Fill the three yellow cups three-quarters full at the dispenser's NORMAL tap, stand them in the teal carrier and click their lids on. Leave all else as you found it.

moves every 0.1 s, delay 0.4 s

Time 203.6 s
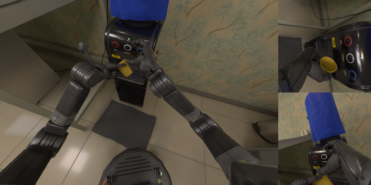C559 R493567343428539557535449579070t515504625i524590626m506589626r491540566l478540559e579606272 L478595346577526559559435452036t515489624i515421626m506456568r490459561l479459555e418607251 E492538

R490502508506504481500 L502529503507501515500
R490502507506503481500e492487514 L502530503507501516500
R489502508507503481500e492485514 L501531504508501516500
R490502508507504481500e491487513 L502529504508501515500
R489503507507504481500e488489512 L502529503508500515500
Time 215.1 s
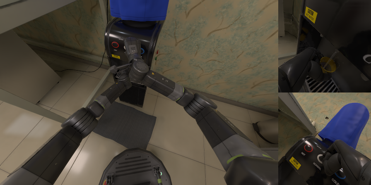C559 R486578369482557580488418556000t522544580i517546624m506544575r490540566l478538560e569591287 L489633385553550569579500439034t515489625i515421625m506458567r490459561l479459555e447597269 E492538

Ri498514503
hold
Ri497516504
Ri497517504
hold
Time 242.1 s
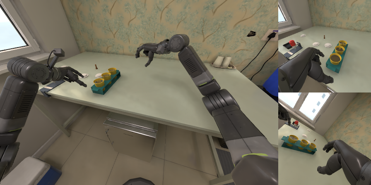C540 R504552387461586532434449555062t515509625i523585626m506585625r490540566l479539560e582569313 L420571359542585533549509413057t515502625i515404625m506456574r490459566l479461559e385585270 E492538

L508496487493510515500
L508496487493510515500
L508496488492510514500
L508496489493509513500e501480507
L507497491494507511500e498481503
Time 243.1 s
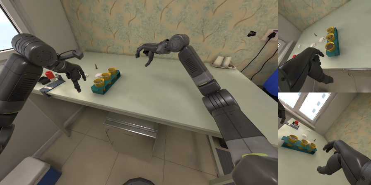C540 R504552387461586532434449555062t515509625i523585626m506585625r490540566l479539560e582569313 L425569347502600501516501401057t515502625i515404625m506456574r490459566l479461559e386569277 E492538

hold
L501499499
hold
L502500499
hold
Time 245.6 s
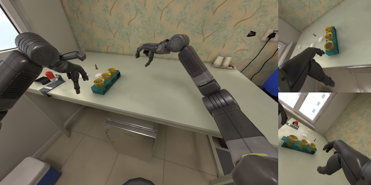C540 R504552387461586532434449555062t515509625i523585626m506585625r490540566l479539560e582569313 L426569346500600500514500401096t515512623i523394624m507394625r490459566l479461559e381560273 E492538

hold
hold
hold
hold
B501503497
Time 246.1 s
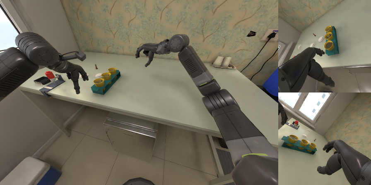C540 R504552387461586532434449555062t515509625i523585626m506585625r490540566l479539560e582569313 L426569346500600500514500401096t515512623i523394624m507394625r490459566l479461559e379555271 E492538

B502509493
B503515488
B505521484
R496498499500500499500 B507527479
B508533475
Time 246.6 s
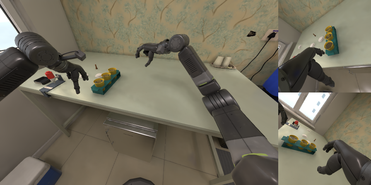C540 R504552387461586532434449555062t515509625i523585626m506585625r490540566l479539560e581569313 L426569346500600500514500401096t515512623i523394624m507394625r490459566l479461559e378555271 E492538

R498499499 B509537470
R500499498 B511543466
B512547462
B513551460
B515555456
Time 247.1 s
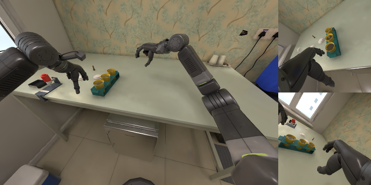C540 R504552387462587532433450555062t515509625i523585626m506585625r490540566l479539560e580569313 L426569346500600500514500401096t515512623i523394624m507394625r490459566l479461559e377555272 E492538

B516559453
B517562450
B517564449
B518566447
B518567446
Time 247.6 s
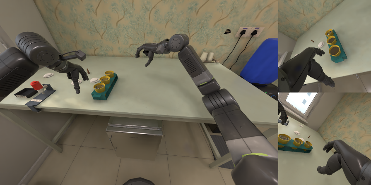C540 R504552387462586532434450555062t515509625i523585626m506585625r490540566l479539560e579569313 L426569346500600500514500401096t515512623i523394624m507394625r490459566l479461559e376555274 E492538

B519569445
B519570445
B519569445
B519568445
B519567446
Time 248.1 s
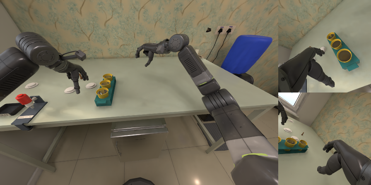C540 R504552387462586532433450555062t515509625i523585626m506585625r490540566l479539560e579569313 L426569346500600500514500401096t515512623i523394624m507394625r490459566l479461559e376555274 E492538

B518566448
B517565449
B516561451
B515558453
B514554457
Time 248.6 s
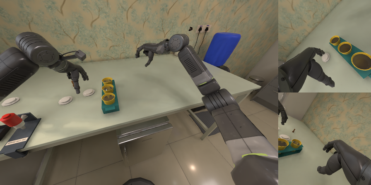C540 R504552387462587532433450555062t515509625i523585626m506585625r490540566l479539560e580569313 L426569346500600500514500401096t515512623i523394624m507394625r490459566l479461559e377555274 E492538

B514551459
B512546463
B511542467
B509537471
B508531475
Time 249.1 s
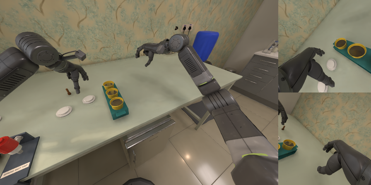C540 R504552387462587532433450555062t515509625i523585626m506585625r490540566l479539560e581569313 L426569346500600500514500401096t515512623i523394624m507394625r490459566l479461559e378555273 E492538

B506526479
B505520484
B503514489
B502508494
hold
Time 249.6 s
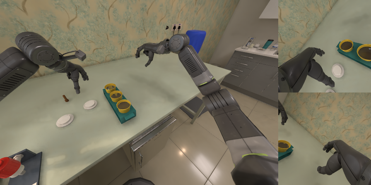C540 R504552387462587532433450555062t515509625i523585626m506585625r490540566l479539560e582569313 L426569346500600500514500401096t515512623i523394624m507394625r490459566l479461559e379555272 E492538

hold
hold
hold
hold
L499508498500503500500t500499500i500504501m499503500
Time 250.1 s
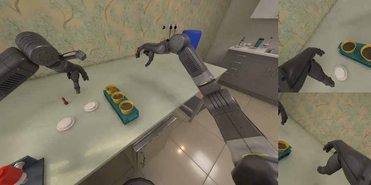C540 R504552387462587532433450555062t515509625i523585626m506585625r490540566l479539560e582569313 L426569346500600500514500401096t515512623i523394624m507394625r490459566l479461559e380555271 E492538

L500517497500506500500t500494501i500512501m499508500
L500529495500509500500t500488501i500516501m500513500
L500535494500511500500t500485501i500514501m500513501
L499539494500512500500t500487500i500506500m500513500
L499537495500512500500t500495500i500505500m500505500
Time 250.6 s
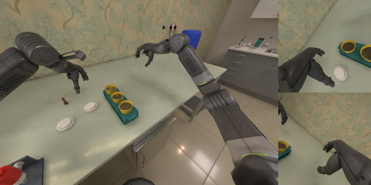C540 R504552387462587532433450555062t515509625i523585626m506585625r490540566l479539560e582569313 L426571346500600500512500401096t515511623i523396624m506396625r490459566l479461559e378557269 E492538

L500529496500509500500t500495500m500505500
L501520497500506500500t500494500i500503500m500501500
L501510498501503500500t500498500i500501500m500502500
Lt500497500i500502500m500502500
Lt500501500i501500500m500501500
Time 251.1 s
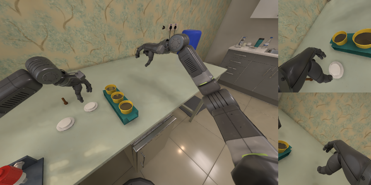C540 R504552387462587532433450555062t515509625i523585626m506585625r490540566l479539560e582569314 L425588344500600500493500400067t515495624i523413625m506412625r490459566l479461559e374565263 E492538

hold
Li500499500
L501503499
L501511498499500500500
L502518497
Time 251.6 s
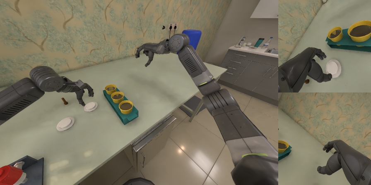C540 R504552387462587532433450555062t515509625i523585626m506585625r490540566l479539560e582569314 L425593343500600500489500401061t515491624i524415625m506415625r490459566l479461559e374567261 E492538

L501520498
L501519498
L501516499e498503496
L501511498
hold
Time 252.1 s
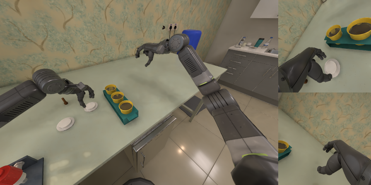C540 R504552387462587532433450555062t515509625i523585626m506585625r490540566l479539560e582569314 L426597343500600499489499401062t515492624i523415625m506415625r490459566l479461559e373569260 E492538

hold
hold
Lt500495500i500505500m500505500
hold
Lt500495500i500505500
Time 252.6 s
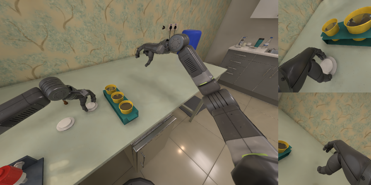C540 R504552387462587532433450555062t515509625i523585626m506585625r490540566l479539560e582569314 L426603343500600500489500401062t515492624i523415625m506415625r490459566l479461559e373570259 E492538

Lt499500500i500505500m500505500
Lt500501500i500505500m500505500
Li500505500m500505500
Li500505500m500505500
Li500499500m500505500
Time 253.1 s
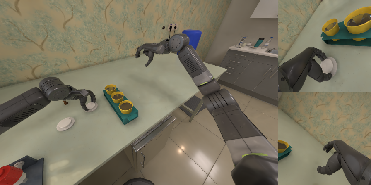C540 R504552387462587532433450555062t515509625i523585626m506585625r490540566l479539560e582569314 L426604343500600500489500401053t515487624i523420625m506419625r490459566l479461559e373570259 E492538

Lt500499500m500505500
Lt500494500i500501500m500500499
Lt500490499i500505499m500501499r500500497l500500498
hold
Li500504500m500504500r500500497l501500497
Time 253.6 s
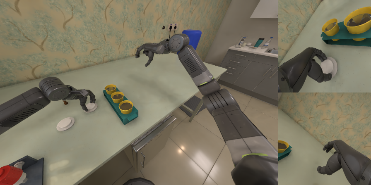C540 R504552387462587532433450555062t515509625i523585626m506585625r490540566l479539560e582569314 L426603343500600500489500401051t515490624i524424625m506425625r490459566l479461559e373570259 E492538

Lr500500497l501499497
Lm500505499r500500497
Lr500500497l500500498
Lr500500497l500500498
hold
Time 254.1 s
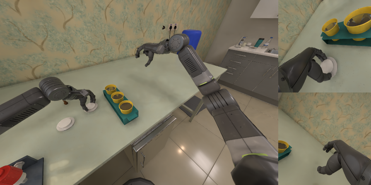C540 R504552387462587532433450555062t515509625i523585626m506585625r490540566l479539560e582569314 L426603343500600499489499401049t515488624i524424625m506424625r490459563l479461557e373570259 E492538

L500494499
L501484499m500504499r499499499l500499499
L502470501
L505459503
L508452505r500499499l500499499
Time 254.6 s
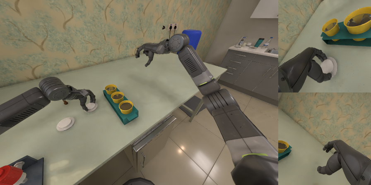C540 R504552387462587532433450555062t515509625i523585626m506585625r490540566l479539560e582569314 L426603343500600500489500401049t515488624i524424626m506425625r490460559l479460554e373570259 E492538

L511448506
L516452510500499500500
L523457516
L532466522500498500500
L538476526e533482536
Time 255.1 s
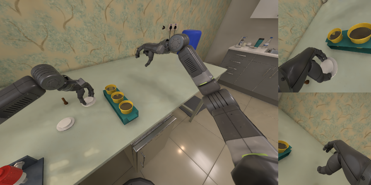C540 R504552387462587532433450555062t515509625i523585626m506585625r490540566l479539560e582569314 L428586345500600500489500401049t515488624i524424626m506425625r490458558l478459552e376563266 E492538

L541483529501498500500e537483535
L540486529501497500500e536485530
L535488524
L526493517
L516493510501499500500
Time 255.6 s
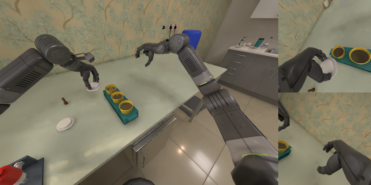C540 R504552387462587532433450555062t515509625i523585626m506585625r490540566l479539560e581569313 L441569355500600499491499400049t515488624i524424626m506425625r490458557l478459552e390553282 E492538

L506496504
hold
hold
hold
hold
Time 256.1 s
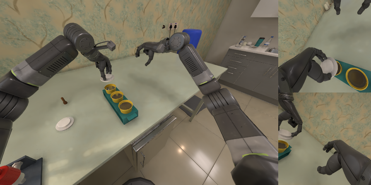C540 R504551386462587532433450555062t515509625i523585626m506585625r490540566l479539560e581568313 L455564364500600500494500400049t515488624i524424626m506425625r490458557l478459552e401549290 E492538

hold
hold
L499499498t501492500i499504499
hold
hold
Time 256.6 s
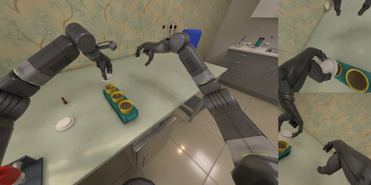C540 R504551386462587532433450555062t515509625i523585626m506585625r490540566l479539560e581569313 L455564365500600500495500400049t515488624i524424626m506425625r490458557l478459552e401549290 E492538

hold
L500509501
L499519503499500500500
L498529504
L498530503498500500500
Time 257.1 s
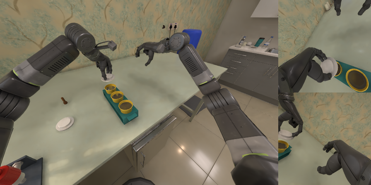C540 R504551386462587532433450555062t515509625i523585626m506585625r490540566l479539560e581569313 L454565364500600500495500400049t515489624i524424625m506425625r490458557l478459552e401549290 E492538

L499528501
L500522500
L500516499
L500511498
L500508498
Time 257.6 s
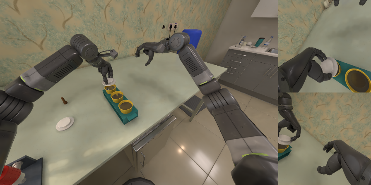C540 R504551387462587532433450555062t515509625i523585626m506585625r490540566l479539560e581569313 L454576366500600498494498400049t515489624i524424625m506425625r490458557l478459552e400556290 E492538

L500508499
L500509499
L499511499
L499511499
L500511499
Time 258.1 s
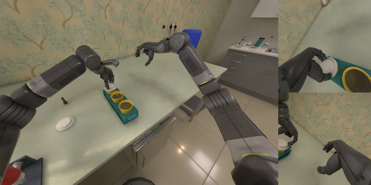C540 R504551386462587532433450555062t515509625i523585626m506585625r490540566l479539560e581569313 L454583366500600498495498400049t515489624i523425625m506425625r490458557l478459552e399559289 E492538

hold
hold
L499507499
L499502499
L500498499499500501500
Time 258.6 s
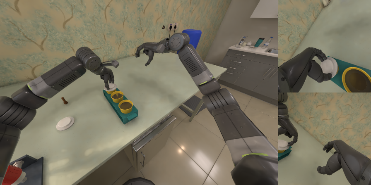C540 R504551387462586532434450555062t515509625i523585626m506585625r490540566l479539560e581569314 L454583367501600499495499400049t515489624i523425625m506426624r490458557l478459552e399560290 E492538

L500494499
L500494498
hold
hold
hold
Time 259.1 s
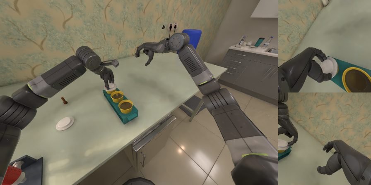C540 R504551387462587532433450555062t515509625i523585626m506585625r490540566l479539560e581569314 L454583367500600498494498400049t515489624i523425625m506426625r490458557l478459552e400559290 E492538

hold
hold
hold
L500500499
L500502499
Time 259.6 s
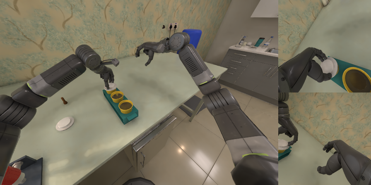C540 R504551386462587532433450555062t515509625i523585626m506585625r490540566l479539560e581569313 L454582366500600498495498400049t516489624i523425625m506425625r490458557l478459552e400559289 E492538

hold
hold
Lt499492500i500504500
hold
hold
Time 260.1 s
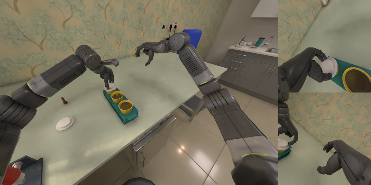C540 R504551386462587532433450555062t515509625i523585626m506585625r490540566l479539560e581569313 L454583366500600498494498400049t516489624i523425625m506425625r490458557l478459552e400559289 E492538

hold
Lt501494499i500503499m500503499
Lt500498500i500501500m500501500
Lt500501500i500499500m500499500
Lt500501500i500498500m500498500
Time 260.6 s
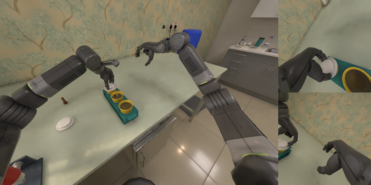C540 R504551386462587532433450555062t515509625i523585626m506585625r490540566l479539560e581569313 L454583366500600498495498400049t515489625i524425625m506425625r490458557l478459552e400559289 E492538

Lt500502500i500498500m500498500
Lt500502500i500497500m500497500
Lt500505500i500493500m500493500r500500501l500501501
Lt500503500i500492500m500492500r500500502l500501504
Lt501500500r500501506
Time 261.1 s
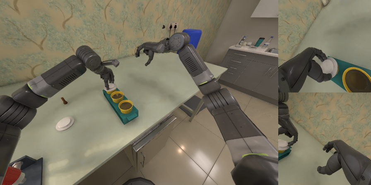C540 R504551386462587532433450555062t515509625i523585626m506585625r490540566l479539560e581569313 L454583366500600498495498400052t515490625i524423625m506424625r490458557l478459552e400559289 E492538

Lt500498500
Lr500500504l500500502
Lr500500502
L500497498t500499500r500500502l500500502e499495499
L500488498
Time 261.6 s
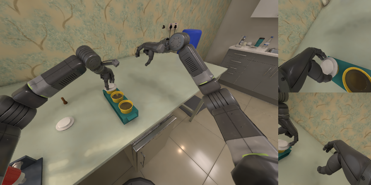C540 R504551386462587532433450555062t515509625i523585626m506585625r490540566l479539560e581569313 L454583366500600498495498400064t515494625i524415625m506415625r490459561l478460555e400559289 E492538

L498477497l501500501
L490473488500498500500r500501501
L480474478500495500500l501501501
L470484467500492500500
L464493461500491500500
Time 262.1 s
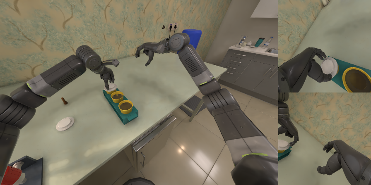C540 R504552387462587532433450555062t515509625i523585626m506585625r490540566l479539560e581569313 L454580366500600498495498400062t515492625i524415625m506415625r490459565l478460558e400557289 E492538

L462499459500491500500l500501501
L462503459500491500500
L464509460500491500500
L465515461500491500500e470506461
L466519462500492501500
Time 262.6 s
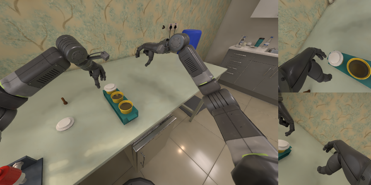C540 R504552387462587532433450555062t515509625i523585626m506585625r490540566l479539560e581569313 L442572353500600499505499400062t515492625i524415625m506415625r490460566l479461559e387555279 E492538

L467521463500492501500
L467523463499492500500
L467521464500492500500
L467520464500492500500
L470519466500492500500
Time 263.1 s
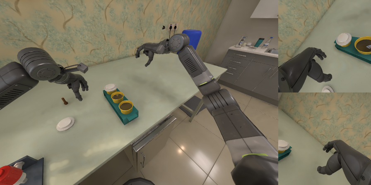C540 R504552387462587532433450555062t515509625i523585626m506585625r490540566l479539560e582569314 L424579334500600500520500402062t515492625i524415625m506415625r490460566l478461560e372560259 E492538

L477516472500494500500
L484511481500496500500
L492505490
hold
hold
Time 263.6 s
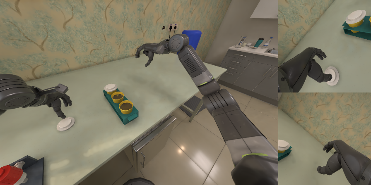C540 R504552387462587532433450555062t515509625i523585626m506585625r490540566l479539560e582569314 L409589319500600500532500405062t515492625i524415625m506415625r490460566l478461560e365561239 E492538

hold
hold
hold
hold
L502498499
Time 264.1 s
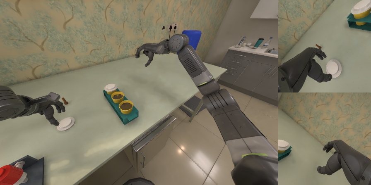C540 R504552387462587532433450555062t515509625i523585626m506585625r490540566l479539560e582569314 L405592314500600500536500407062t515492625i524415625m506415625r490460566l478461560e363560231 E492538

hold
hold
hold
L502508498
L503516498
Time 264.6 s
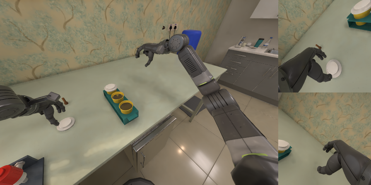C540 R504552387462587532433450555062t515509625i523585626m506585625r490540566l479539560e582569314 L405592314500600500536500407062t515492625i524415625m506415625r490460566l478461560e363560232 E492538

L503521498
L502520499
L501518499
L501514499
L501507499
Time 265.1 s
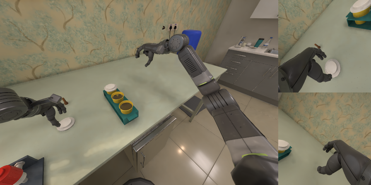C540 R504552387462587532433450555062t515509625i523585626m506585625r490540566l479539560e582569314 L406596314500600500536500407062t515492625i524415625m506415625r490460566l478461560e363561231 E492538

hold
L501500498
hold
hold
Lt500496500i500505500m500505501
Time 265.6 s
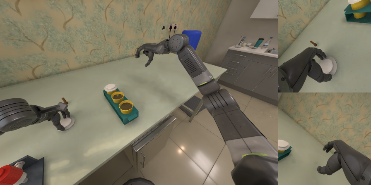C540 R504552387462587532433450555062t515509625i523585626m506585625r490540566l479539560e582569314 L406604314500600500536500407062t515492625i524415625m506415625r490460566l478461560e363563230 E492538

L501500499499500500500
Li500505500m500505500
L501500499t500496500i500505500m500505500
Li500505500m500505500
Lt500496500i500505500m500505500
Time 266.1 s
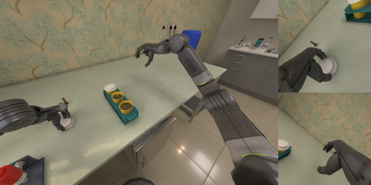C540 R504552387462587532433450555062t515509625i523585626m506585625r490540566l479539560e581569314 L406604314500600501536501407059t515490625i524417625m506415625r490460566l478461560e363563230 E492538

Lt500501500i500505500m500505500
Lt500499500i499501500m500501500
Lt501493499i499503499m500502499r500500499l501499499
Lt501490499r500500497l501500497
Lm500503499
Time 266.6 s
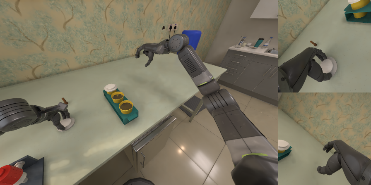C540 R504552387462587532433450555062t515509625i523585626m506585625r490540566l479539560e581569314 L406604314500600500536500407051t515488625i524422626m506422625r490460566l478461560e363563230 E492538

Li500504500r500500497l501500497
Li500505500r500500497l501500497
hold
Lr500500497l500500498
hold
